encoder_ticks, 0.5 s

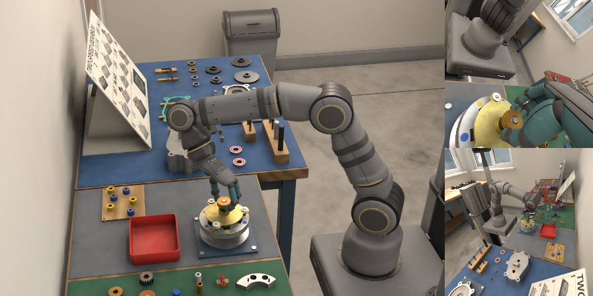R joints 30 21 14 83 17 107 -143, 396 -63 106, 0 0 -100, -63 78 0, 26, tips 13 19 104, 21 57 105, 4 57 105. Torso joints 442. Base. Camera 547 993 979, -12 -82 -56, -99 15 -1
2386,2290,2211,2989,2237,3262,418,26,13,19,104,21,57,105,4,57,105,442,0,0,2048

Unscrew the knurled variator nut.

2436,2156,2146,3158,2411,3066,706,41,13,13,104,20,66,105,4,66,105,442,0,0,2048
